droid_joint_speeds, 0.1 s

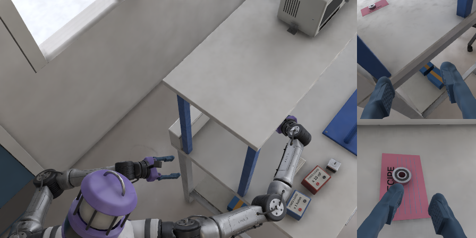R joints 34 62 -17 49 -75 54 -60, 593 -667 48, 78 23 -58, 28 -96 0, 34. L joints 57 4 -78 106 -141 52 22, 370 -219 98, 21 -82 -52, -97 -25 0, 60. Torso joints 167. Camera -209 -289 1549, 48 2 -88, -6 -100 -6

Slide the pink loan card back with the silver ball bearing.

[-0.35, 0.40, 0.18, 0.43, 0.22, 0.04, 0.24, 0.42, 0.00, 0.00, 0.00, 0.00, 0.00, 0.00, 0.00, 0.40, 0.000]
